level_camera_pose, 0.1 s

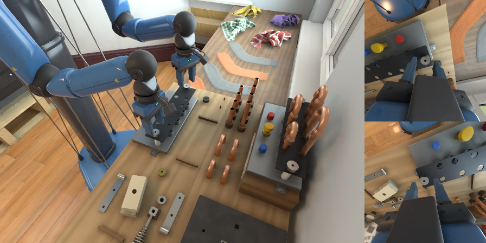R -107 510 431, 1 100 0, 54 0 84, 44. L -2 516 665, 0 100 0, 81 0 58, 44. Base. Camera 628, -3 75 66, 100 3 0
R473628358501600500554500584044 L499629416500600500581500558044 B500500500

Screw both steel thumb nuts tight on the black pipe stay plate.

R473629357500600500549501587044 L500629416500600500581500558044
